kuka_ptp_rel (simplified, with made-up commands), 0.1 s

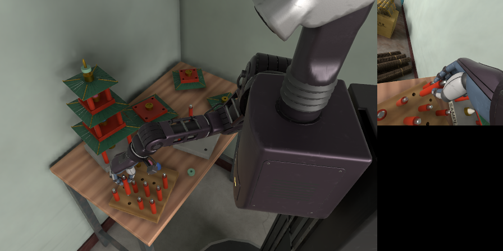R joints 7 29 -28 118 17 -72 22, 433 -110 939, 2 2 -100, 96 28 2, 10, tips 13 28 104, 20 50 105, 5 51 105, -8 34 49, -18 33 44. Torso joints 820. Base. Camera 171 329 1703, 10 -67 -74, -99 -14 0

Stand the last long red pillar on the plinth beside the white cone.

PTP_REL {A1 -3.17, A2 2.48, A3 3.43, A4 4.09, A5 0.67, A6 -0.29, A7 2.22}
GRIP(0.0)
